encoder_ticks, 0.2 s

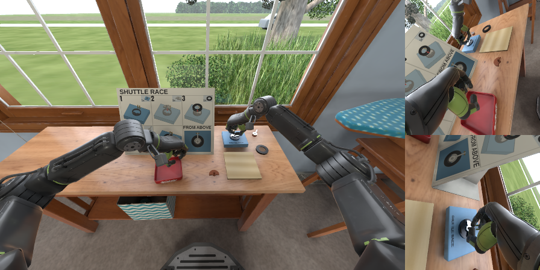R joints 67 32 -57 73 72 -69 -29, 615 -168 43, 10 -14 -98, 54 84 -7, 0, tips 18 37 107, 19 53 108, 7 44 67, -10 42 60, -21 40 55. L joints 58 45 -55 125 61 -77 25, 421 95 82, 1 -1 -100, -72 70 -1, 7, tips 18 -31 107, 18 -63 108, 6 -44 74, -10 -40 66, -21 -39 60. Torso joints 221. Base. Camera 105 0 506, 74 0 -68, -1 -100 0
2811,2417,1397,2880,2872,1263,1719,0,18,37,107,19,53,108,7,44,67,-10,42,60,-21,40,55,2708,2563,1422,3473,2746,1170,2336,7,18,-31,107,18,-63,108,6,-44,74,-10,-40,66,-21,-39,60,221,0,0,2048

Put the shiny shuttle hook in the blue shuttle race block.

2777,2450,1403,2949,2832,1321,1738,0,18,40,105,19,50,106,7,44,67,-10,41,60,-21,40,55,2708,2563,1422,3472,2746,1170,2335,7,18,-31,107,18,-63,108,6,-44,74,-10,-40,66,-21,-39,60,221,0,0,2048
